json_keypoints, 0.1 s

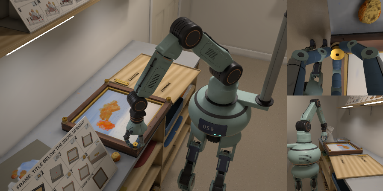R 371 -294 74, 2 0 -100, -58 -81 -1, 19, tips 0 -15 144, 23 3 146, -9 10 144. Base. Camera 1312 150 1110, -74 -32 -59, -41 91 1
{"arm": {"points": [368.6, -293.4, 194.4, 381.8, -277.7, 74.6, 359.3, -309.4, 74.3], "thumb": [0.0, -15.4, 144.2], "index": [22.9, 3.4, 145.8], "middle": [-9.3, 10.1, 143.7]}, "base": [0.0, 0.0, 0.000]}

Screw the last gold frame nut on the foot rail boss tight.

{"arm": {"points": [368.5, -294.7, 194.4, 377.2, -284.8, 74.6, 363.7, -304.7, 74.4], "thumb": [0.0, 2.9, 133.5], "index": [-15.1, -0.6, 124.8], "middle": [6.8, -9.8, 128.7]}, "base": [0.1, -0.2, 0.000]}
